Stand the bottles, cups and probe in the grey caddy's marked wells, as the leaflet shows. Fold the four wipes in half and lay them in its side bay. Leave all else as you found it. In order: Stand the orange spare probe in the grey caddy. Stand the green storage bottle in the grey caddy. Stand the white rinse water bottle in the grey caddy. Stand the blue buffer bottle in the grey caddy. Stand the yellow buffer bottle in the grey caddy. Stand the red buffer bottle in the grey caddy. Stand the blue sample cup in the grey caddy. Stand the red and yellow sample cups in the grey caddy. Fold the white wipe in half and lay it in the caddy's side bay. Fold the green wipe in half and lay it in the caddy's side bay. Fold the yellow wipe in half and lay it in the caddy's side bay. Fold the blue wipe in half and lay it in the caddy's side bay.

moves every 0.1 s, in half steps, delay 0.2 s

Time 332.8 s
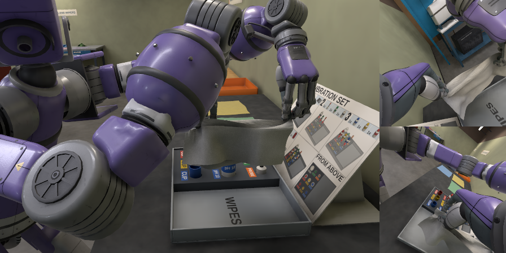C521 R504552388500600500496500600000t520549620i519561624m504543624r487549621e468545321 L550548390500600500496500600000t515454623i522450626m503455624r488453622e504529462

R499542461 L500544456
R499544461 L499546458
R499544461 L499546458
R500542463 L501544457
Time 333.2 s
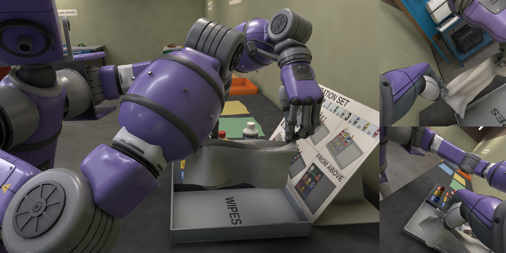C521 R504560381500600500496500600000t520549620i519561624m504543624r487549621e465551316 L550557382499600500496500600000t515454623i522450626m503455624r488453622e506533458

R500544460 L500546456
R500544460 L501546457
R500544460 L499546458499500498500e501516474
R500544460 L500546463e501512477
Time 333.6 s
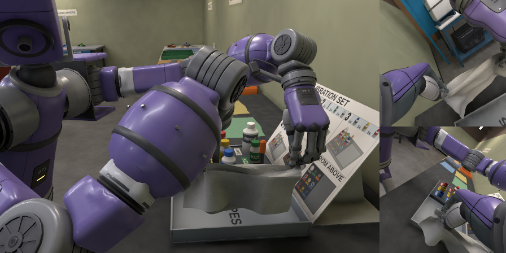C521 R504569373500600500496500600000t520549620i519561624m504543623r487549621e460557311 L550566373499600500496500600000t515453623i522450626m503455624r488453622e506538452

R500544463 L500544470e500516480
R498542474 L500542480
R500540483 L500542493
R500540493 L500542503
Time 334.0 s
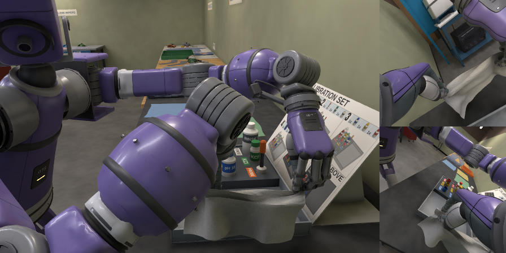C521 R504578365500600501496499600000t520549620i519561624m504543623r487549621e455563307 L550576366500600500496500600000t515453623i522450626m503455624r488453622e507541447

R500538500 L500540510
R499538508 L500538517
R499538516 L501534524
R499532523 L500526530
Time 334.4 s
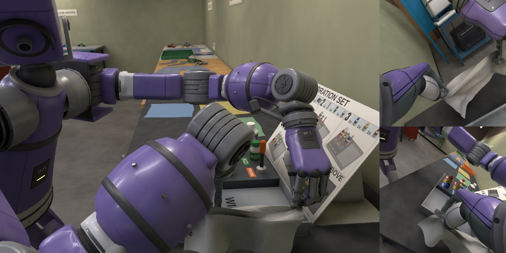C521 R504585364500600500496500600000t520549620i519561624m504543623r487549621e452567305 L550583366500600500496500600000t515453623i522450626m503455624r488453622e506546447

R499526528 L499522536
R498520534 L498518538
R499516536e508504511 L500516537
R499514536 L500518537
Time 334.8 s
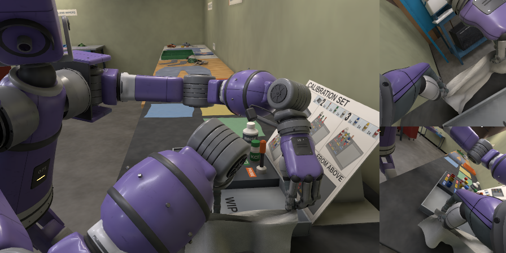C521 R504592369500600500496500600000t520549620i519561624m504543623r487549621e452570307 L549590373500600500496500600000t515453623i522450626m503455624r488453622e506550454

R498512534i500480492 L499518536
R497514537 L499522536503500500500
R498516534 L499522533504500499500e496500525
R498520534 L499526533504500499500
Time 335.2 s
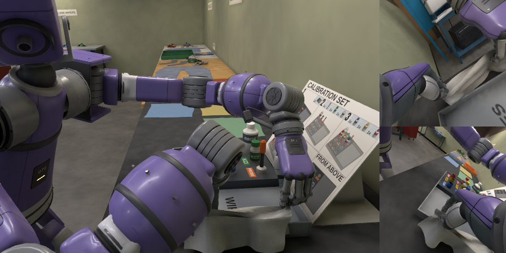C521 R504595376500600500496500600000t519549620i518561624m504543623r487549621e454572310 L549593381500600500496500600000t515453623i522450626m503455624r488453622e505552461

R499520533 L500524530504500499500
R499522533 L499528533506500501500
R498520531 L500524530
R498522531 L499526533506500501500
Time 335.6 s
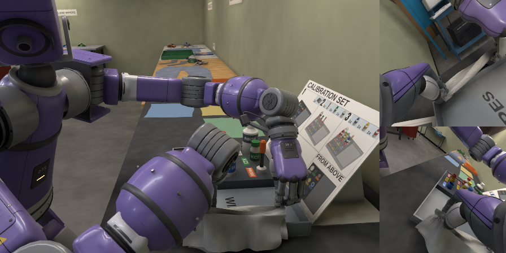C521 R504599383500600500496500600000t519549620i518561624m504543623r487549621e455574313 L549598387501600503496497600000t515453623i522450626m503455624r488453622e504553466

R498522531 L498524531
R498520531 L500522530504500499500
R498520531 L501522532504500499500
R500516530 L500520530506500501500
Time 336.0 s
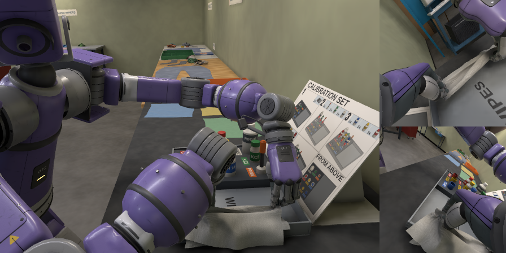C521 R503603389500600500496500600000t519549620i518561624m504543623r487549621e457577317 L549603393500600506496494600000t515453623i522450626m503455624r488453622e503555470

R499516528 L500518530506500501500
R499514528 L499514528504500499500
R499514528 L500514530504500499500
R499512528 L500514530506500501500
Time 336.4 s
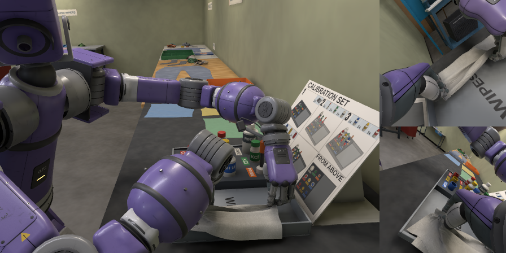C521 R503607396500600500496500600000t519549620i518561624m504543624r487549621e458579321 L548607400500600509496491599000t515453623i522450626m503455624r488453622e501556474

R499512528 L500514530506500501500
R499512528 L500512530
R497510527499500498500 L499510528503500500500
R497508527 L499508526
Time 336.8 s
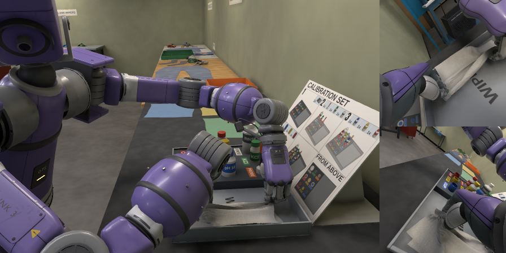C521 R503610401500600500496500600000t519549620i518561624m504543624r487549621e459580325 L548610406500599513496487599000t515453623i522450626m503455624r488453622e500557477

R498508524 L499508526e496496515
R499508523 L502508526e495494516
R499506523 L502506526
R499506523 L500506527
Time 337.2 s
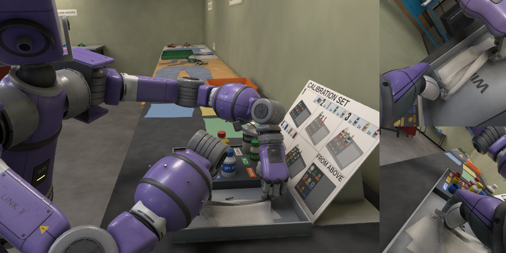C521 R503612407500600500496500600000t519549620i518561624m504543624r487549621e460581328 L548612412499599514496486599000t515453623i522450626m503455624r488453622e499557481

R498508524 L499506526
R498506521 L498506521
R499504516 L499506516
R500502510 L500506510
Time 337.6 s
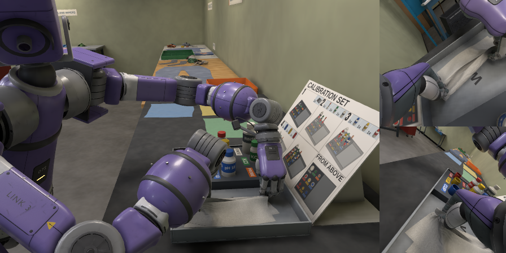C521 R503613411500600500496500600000t519550620i518561624m504543624r487549621e462582332 L548613417500599514496486599000t515453623i522450626m503455624r488453622e497557484

L502504506
hold
R500500500
L501502502
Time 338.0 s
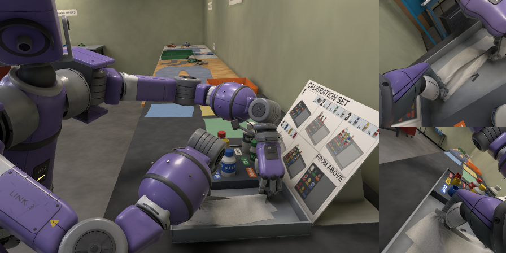C521 R502613413500600500496500600000t519550620i518561624m504543624r487549621e462582334 L548613419499599514496486599000t515453623i522450626m503455624r488453622e496557486

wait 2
Rt501523486i502481493m501494496r500501501 Lt505467480i496524487m502508494r500498500
Rt498508496i502489497m500504499r500507501 Lt503485492i498511495m501499498r499493500
Rt496489503i502498500m500516502r500508500 Lt501507500i500493500m501488501r500490500
Rt495482504i502501501m500517502r500513500 Lt500516502i499491500m501487501r500487500
Rt495481504i502501501m501517502r500509500 Lt499519503i500487500m501484502
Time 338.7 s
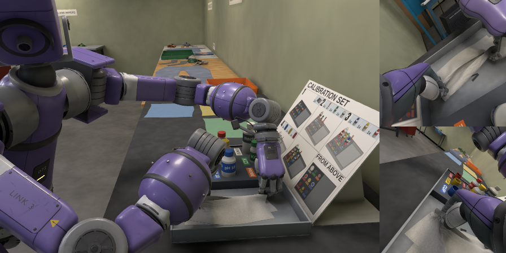C521 R502613413500600500496500600000t520549620i519561625m504545623r487552622e462582334 L548613419499599514496486599000t516452622i523447626m503452624r487449622e496557486

Rm500508501 Lt498515502i498492499m501489501r500494500
Rt499496501m500503500 Lt499505500i499498499m500496500
Rt500501500m500499500 Lt500499500m500501500
hold
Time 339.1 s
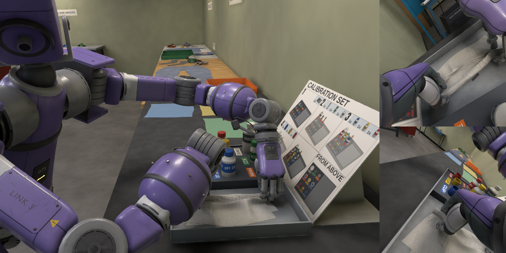C521 R502613413500600500496500600017t515531624i521562626m504563625r487562622e462582334 L548614419499599514496486599018t515469625i522436626m504437626r487439622e496557486

Rm500499500
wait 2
R499496506 L498494501
R498494511 L500488503
R499490516 L500482503
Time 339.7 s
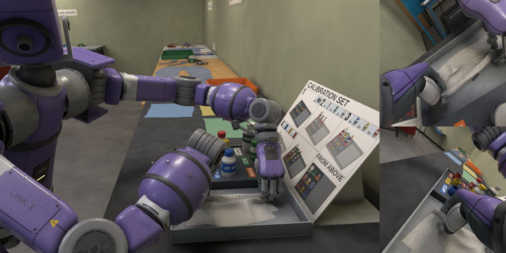C521 R502613413500600500496500600016t515532624i521562626m504562625r487563622e462582334 L548614419499599514496486599016t515469625i521438625m504438626r487438622e496557486

R500488517 L500482503
R500488517 L500480503
R500486517 L501480502
R499484516 L500480500
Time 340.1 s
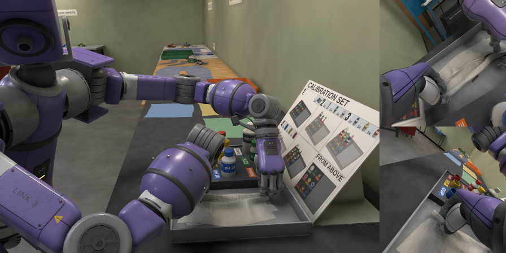C521 R502611416500600500496500600016t515532624i521562626m504562625r487563622e463581335 L548610419500599514496486599016t515468625i521438625m504438626r487438622e496556486

R499480513 L498478497
R499476506 L496472495497500500500
R500466497e511480494 L496462491494500499500
R500454490e512474489 L495452486493500500500
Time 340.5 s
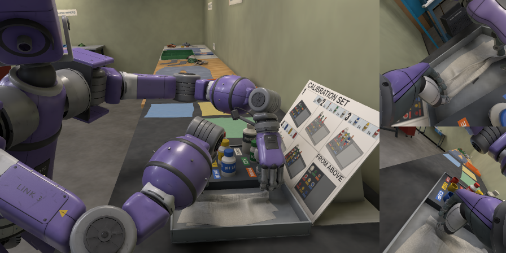C521 R502608419500600500496500600016t515532624i521562626m504562625r487563622e465580338 L547606419500599514496486599016t515468625i521438625m504438626r487438622e496554487

R499444486e512470489 L494446485493500500500
R500436483 L493440483493500500500
R501434482 L493440483493500500500
R501436484 L493442483493500500500e501474502
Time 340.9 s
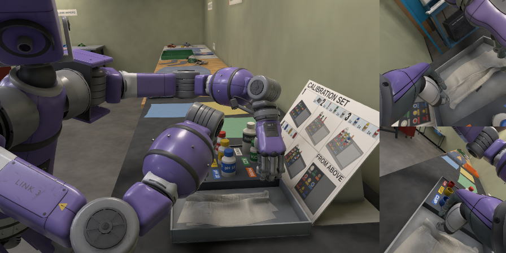C521 R502598417500600500496500600016t515532624i521562626m504562625r487563622e467575336 L546596416500600509496491600016t515468625i521438625m504438626r487438622e496552487

R503434483 L493440483493500500500e503478498
R500438483 L494444485493500500500e503480498
R499444486 L495452486493500500500
R500460490 L497466490
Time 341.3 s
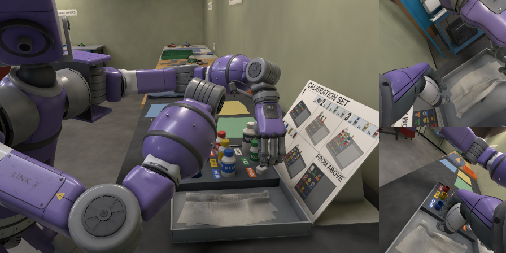C521 R502584414501600500496500600016t515532624i521562626m504562625r487563622e469568335 L545583413500600504496496600016t515468625i521438625m504438626r487438622e497547487

R501476494 L498480494497500500500
R500490497 L499490498
R502494499 L499494498
hold
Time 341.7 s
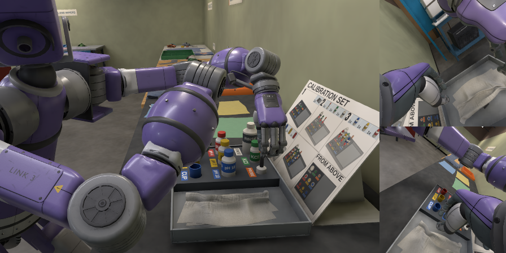C521 R502577412500600500496500600016t515532624i521562626m504562625r487563622e471564334 L544577411500600501496499600016t515468625i521438625m504438626r487438622e497545487

R500498500 L500498500
hold
hold
hold
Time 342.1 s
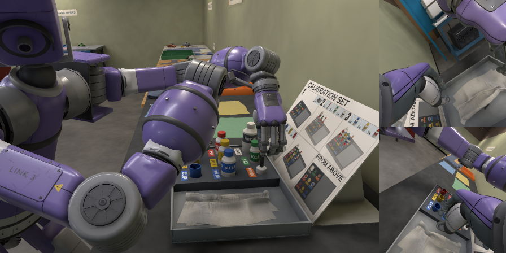C521 R502577412500600500496500600016t515532624i521562626m504562625r487563622e471563334 L544576411500600501496499600016t515468625i521438625m504438626r487438622e497545487

R500508497t500494500i500506500m500506500r500506500 L502508499t500506500i500495501m500495500r500494500
R500516497t500490500i500510500m500510500r500510500 L503518500500500503500t500510500i500490501m500490500r500489500
R501530494 L506532501498498504500i500491500
R500542493t500494500 L507542502499496506500
R500550490 L507550502499494506500
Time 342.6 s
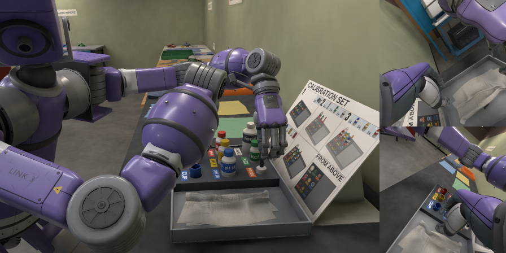C521 R502579411500600500496500600029t515525624i521569626m504569625r487570622e470564334 L544579411499600500495500600029t515475625i521431626m504431626r487430622e497546487

R500554490 L508554501499494506500t500501500i500499500
R500552490 L510554503499496506500
R500552490 L508554504499496506500
R500554490 L510554503499494506500
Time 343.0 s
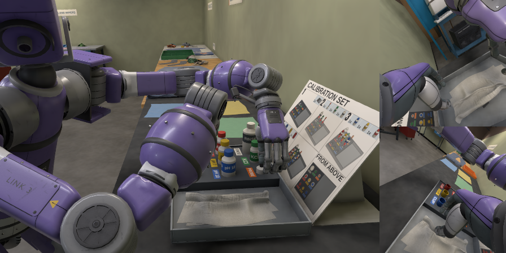C521 R503587410500600500496500600036t515521624i521572626m504572625r487573622e468570331 L546587411496600499492500600035t515478625i521428625m504428626r487427622e497550487

R501552492501500502500 L508552501499494506500e501514494
R498552491 L508552501500496507500
R500550490 L508548504499496506500
R500540493 L507540502500496503500
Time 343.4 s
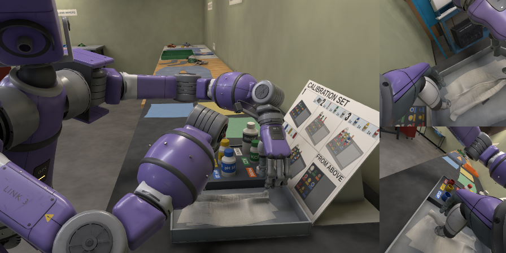C521 R503600407500600500496500600036t515521624i521572626m504572625r487573622e464576330 L547600412491600499488500599036t515479625i521428625m504428626r487427622e497554485

R500532497 L504532502500496503500
R502524499 L502524499
R500522497 L500522500
R499522498 L501522502
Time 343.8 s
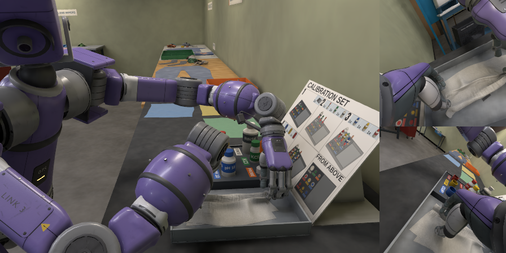C521 R503607406500600500496500600036t515521624i521572626m504572625r487573622e462580329 L548608412488599498486500599036t515479625i521428625m504428626r487427622e497558484

R500522500 L501522502
R500518500 L500518500
R500514500 L500514500
R500510500 L500512500
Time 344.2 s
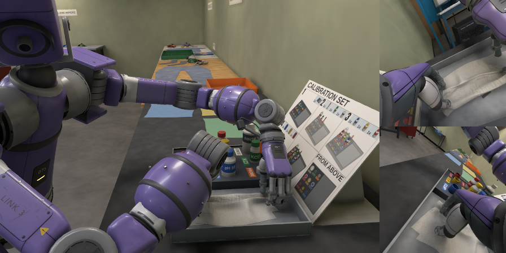C521 R503612406500600500496500600036t515521624i521572626m504572625r487573622e460582329 L549612412488599498486500599036t515479625i521428625m504428626r487427622e497560483

R500510500 L500510500
R500506500 L500508500
R500506500 L500506500
L500504500
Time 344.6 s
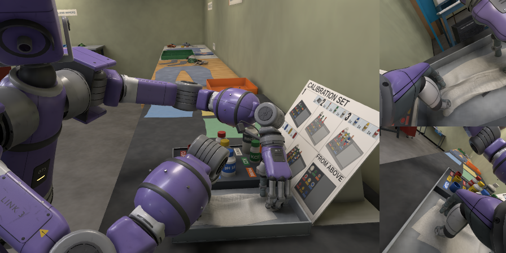C521 R502614406499600500496500600036t515521624i521572626m504572625r487573622e460583329 L549614412488599498486500599036t515478625i521428625m504428626r487427622e497561483

L500504500
R500502500 Lm499499500
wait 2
Rt501500500 L500504500
Rt501494500i500506499m500505500r500505500 L499504498
R501502502t501487500i499514499m500511500r500511500 L501504494
R501502504t501480500i499521499m500516500r500515500 L500504490
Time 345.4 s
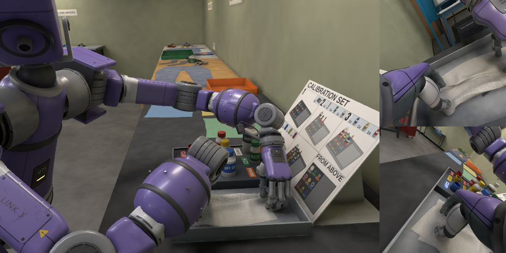C521 R502615406500600500496500600036t515521624i521572626m504572625r487573622e459584329 L549614412488599498486500599036t515479625i521428625m504428625r487427622e497561483

R501502504t500479499i500513500m500516500r500513500 L501504487
R501502504t500483499m500513500 L501504487t500500499
R499502506t500489499i501499501m500509500 L501504487m500498501
R500502507t500501500i500497500m500502500r500499500 L501504487
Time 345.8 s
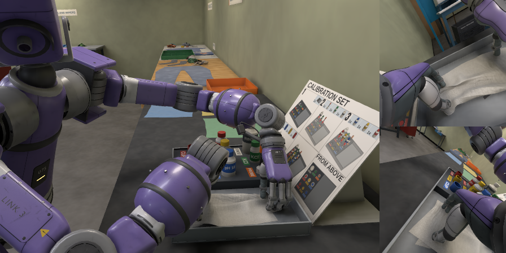C521 R502615407500600500496500600064t516508624i520589625m504584625r487585622e460584329 L549614411488599498486500599036t515479625i521428625m504428625r487427622e497561482

R500500507t500514501i500493500m500495500r500494500 L501504487t501500500m501497501
R500500507t500528501i500487500m500490500 L501504487
Rt501538497i499482499m500487499r500495500 L501504487
R501502504t501526497m500489499r500494500 L501504487m500496502
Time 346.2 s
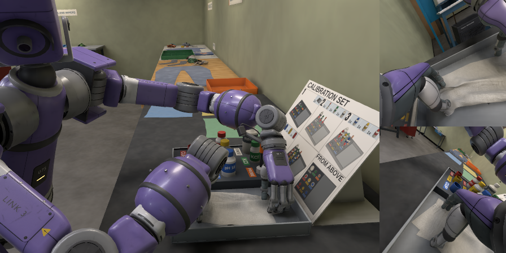C521 R502615408500600500496500600079t516497624i521589625m504592625r487590622e460584330 L549615408488599498486500599036t515479624i521428625m504429625r487427622e498562480

R501502504t501512497i500490498m500489499r500490500 L501504487t500500501
R499500506t500500499i500494500m500490500r500486500 L499504488
R501500504t499495501i501497500r500487500 L500504490
Rt499494502i500499501m500496501e503494498 L500504493m499495501
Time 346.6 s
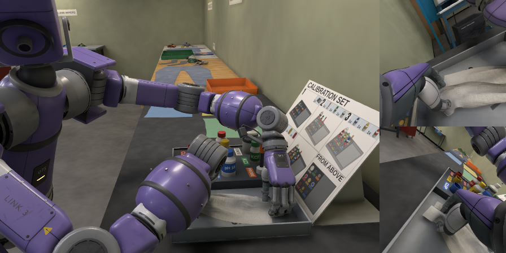C521 R502615409500600500496500600025t516533622i520570624m504577624r487580622e460584331 L549615406488599498486500599036t515479624i521428625m505429625r487427622e499562478

R501500502m500498501r500494500 L499504496
Rt500497501m500498501
Rr500497500 L500504497m499496502
Ri500499500m500498500r500497500
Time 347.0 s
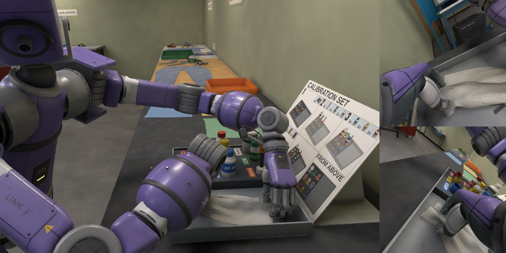C521 R502615410500600500496500600025t515528623i521567624m504570625r487567622e461583331 L549614404488599498486500599036t515479625i521428625m504428625r487427622e499562477

Lt499500500
Rt500499501
Lm500495501
hold
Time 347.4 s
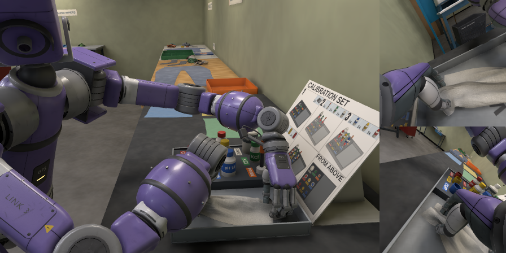C521 R502615410500600500496500600026t515526624i521567625m504567625r487563622e461583331 L549614404488599498486500599036t515479625i521428625m503428625r487427622e499562477

Rm500499500r500499500
hold
Lt500501499m500496501
Ri500499501m500499500r500499500
Lt499508500
Rt500501500 Lt498518500
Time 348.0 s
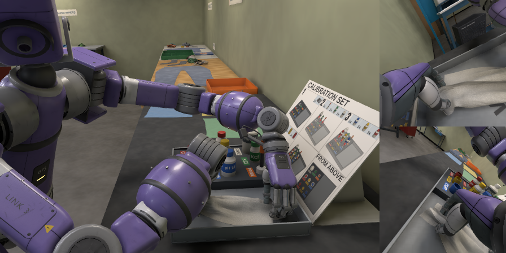C521 R502615410500600500496500600026t515525625i521566625m504566625r487561622e461583331 L549614404488599498486501599036t515478624i521428625m504427625r487427622e499562477

Ri500499500m500499500r500499500
Rr500498500
Rt500501500i501499500m500499500
Rm500499500
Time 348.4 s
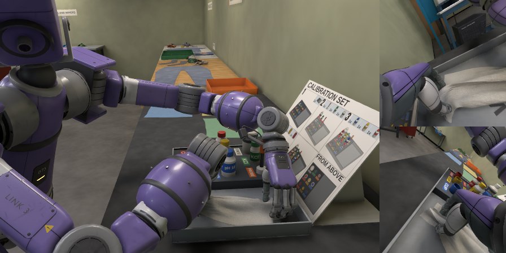C521 R502615410500600500496500600025t515526625i520565626m504565625r487561622e461583331 L549614404488599498486501599050t513492624i521428625m504426625r487427622e499562477

Rt500501500i500499500
Rt500502500i500499500m500499500
Rr500499500
Ri500499500m500499500
Ri500498500m500499500
Rt500501500r500499500
Rm500499500
Rt500502499m500499500r500499500
hold
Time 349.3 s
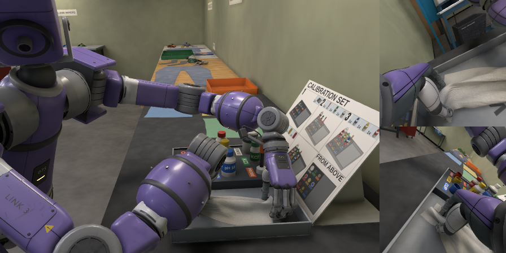C521 R502615410500600500496500600020t515528625i521562626m504563625r487558622e461583331 L549614404488599498486501599054t512496624i521428625m504426625r487427622e499562477

Rt498492500i500502500m500502500r500508500
Rt496476500
Rt495473501
Rt496478500
Rt497485499
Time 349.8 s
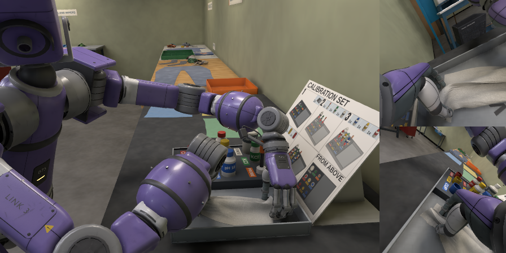C521 R502615410500600500496500600028t514520625i521563625m504564625r487563622e461583331 L549614404488599498486501599054t512496624i521428625m504426625r487427622e499562477

Rt498486498
Ri500501500
hold
hold
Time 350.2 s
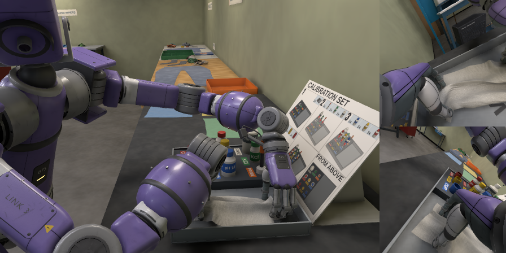C521 R502615410500600500496500600054t509495624i521563625m504564625r487565622e461583331 L549614404488599498486501599054t512496624i521428625m504426625r487427622e499562477

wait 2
Lt498509500
Lt497513499
Lt497513498
Lt498511497
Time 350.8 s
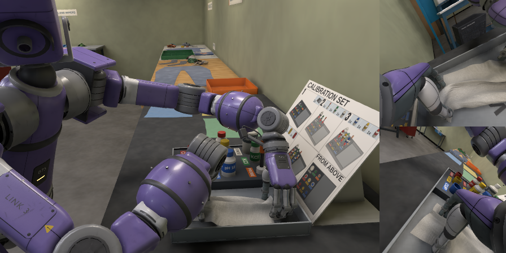C521 R502615410500600500496500600060t509489623i521564625m504564625r487565622e461583331 L549614404488599498486501599056t512498624i521428625m504426625r487427622e499562477

Lt499507498
hold
hold
hold
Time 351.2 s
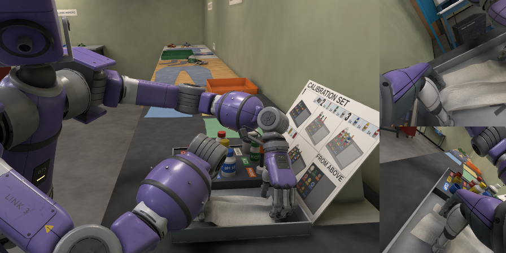C521 R502615410500600500496500600060t509489623i521564625m504564625r487565622e461583331 L549614404488599498486501599072t509514621i521428625m504426625r487427622e499562477

hold
Ri500511500m500511500r501511500
hold
Ri500512500m500512500r500511499
Ri500509500m500508500r500507499
hold
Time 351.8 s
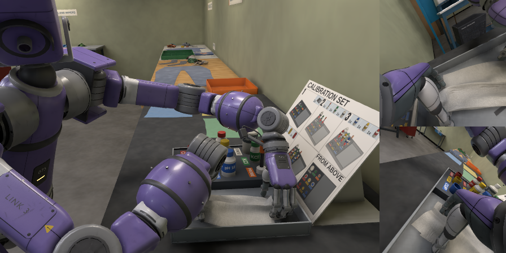C521 R502615410500600500496500600067t509489623i521571625m504572625r488573622e461583331 L549614404488599498486501599073t509515621i521428625m504426625r487427622e499562477

Rr500503500
hold
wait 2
R500494500 L498496501
R500484500 L498488501e502486503
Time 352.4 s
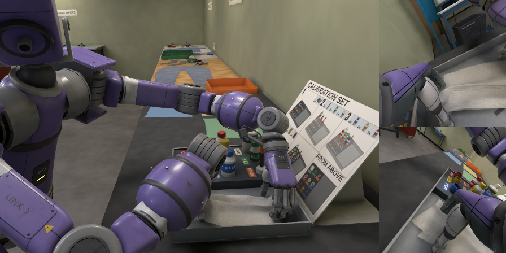C521 R502615410500600500496500600076t509489623i521580625m504580625r488581621e461583331 L549614404488599498486501599073t509515621i521428625m504426625r487427622e499562477

R500474500 L500476500
R500470500 L502468499
R500468500 L499466498
R501466502 L498466501
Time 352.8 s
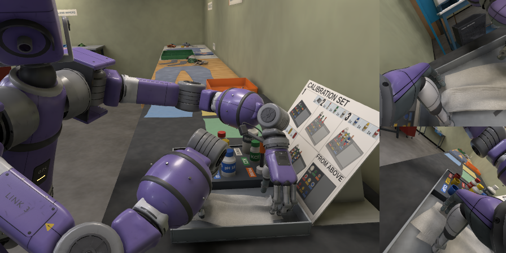C521 R502611410500600500496500600076t509489623i521580625m504580625r488581621e461582331 L549611404488599498486500599075t509515621i521428625m504423626r487427622e499560478

R501464502 L498464504500502497500
R500458500 L496458505501504494500
R500446500 L493446508501506494500
R500438503 L490438510502508493500
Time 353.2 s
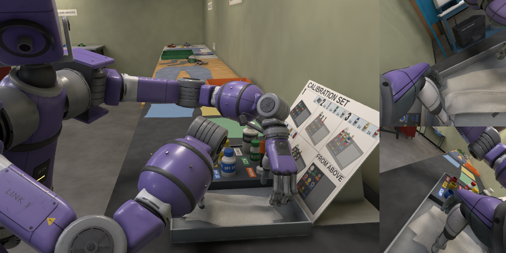C521 R502605410500600500496500600076t509489623i521580625m504580625r488581621e463579331 L549605404488599498486500599075t509515621i521428625m504423626r487427622e500557479

R500432503 L490432510501508492500
R500430503 L490430510501508492500e498466514
R500434500 L491434512501506492500e498466514
R500440500 L492442509501506492500e497472512
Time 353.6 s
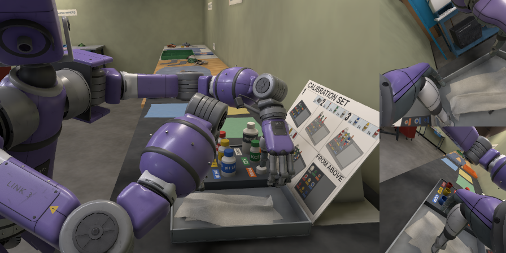C521 R502591410500600500496500600076t509489623i521580625m504580625r488581621e466573332 L547591406495600500492500600075t509515621i521428625m504423626r487427622e499552482

R500458500 L493460508
R501474502 L497474502500504497500
R500490500 L498488501
hold
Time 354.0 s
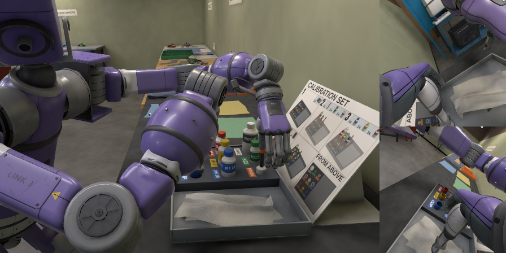C521 R502580410500600500496500600076t509489623i521580625m504580625r488581621e469566333 L546581408499600501495499600075t509515621i521428625m504423626r487427622e498547484

R500498500
L500500500
hold
hold
